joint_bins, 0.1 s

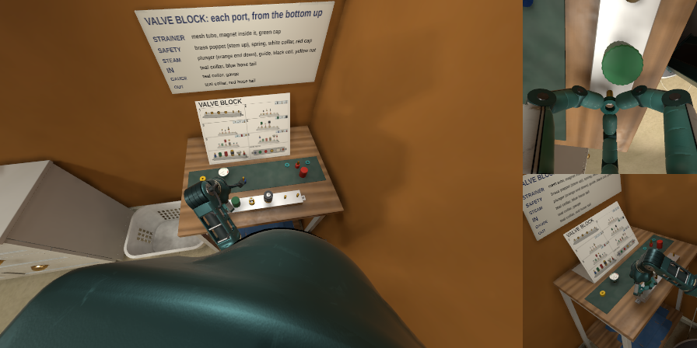R joints -58 8 122 -29 -100 -144, 311 269 54, 0 0 -100, -99 -16 0, 18, tips 0 -17 136, 15 8 136, -16 9 135. Torso joints 693. Base. Head 20 57. Camera 96 24 725, 51 18 -84, 34 -94 0

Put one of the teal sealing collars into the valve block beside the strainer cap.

128 127 127 128 130 129 6 128 128 128 128 128 128 128 128 128 128 128 128 128 128 128
